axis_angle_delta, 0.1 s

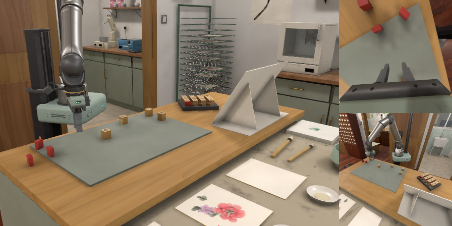R 292 -411 85, 0 0 -100, -62 78 0, 35. Base. Camera 835 -1341 468, -21 93 -30, 98 22 1

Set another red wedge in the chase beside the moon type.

position: -2.8 -5.2 0.0; rotation: 0.00 0.00 1.00 10.0
base: 0.0 0.0 0.0
